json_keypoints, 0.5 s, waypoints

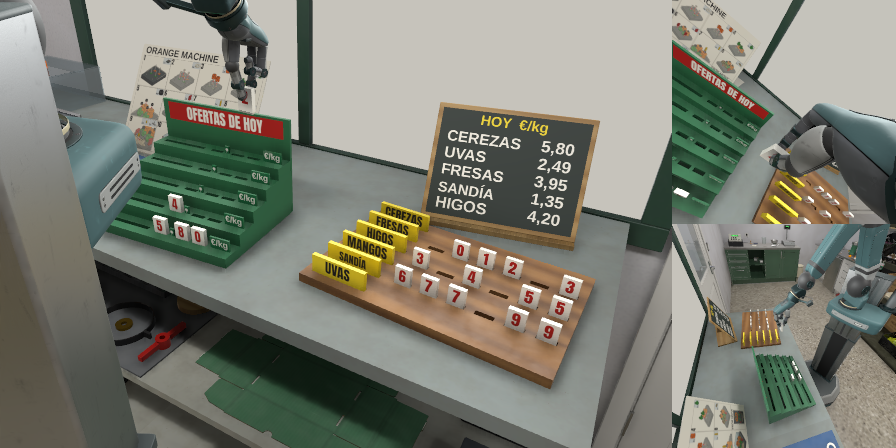R 449 -179 320, 2 5 -100, 85 -52 -1, 0, tips 15 35 124, 16 56 126, 6 44 66. Base. Camera -441 -326 567, 87 -1 -49, 0 -100 2
{"arm": {"points": [446.6, -185.2, 439.4, 440.8, -174.0, 319.7, 457.8, -184.4, 319.6], "thumb": [15.3, 35.5, 124.0], "index": [16.0, 55.9, 125.8], "middle": [6.4, 43.6, 66.3]}, "base": [0.0, 0.0, 0.000]}

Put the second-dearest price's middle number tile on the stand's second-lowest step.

{"arm": {"points": [467.7, -93.6, 303.3, 466.3, -69.4, 185.3, 484.1, -78.4, 185.0], "thumb": [16.0, 39.7, 122.9], "index": [17.3, 51.1, 123.9], "middle": [6.3, 43.5, 66.0]}, "base": [-0.1, 0.0, 0.000]}
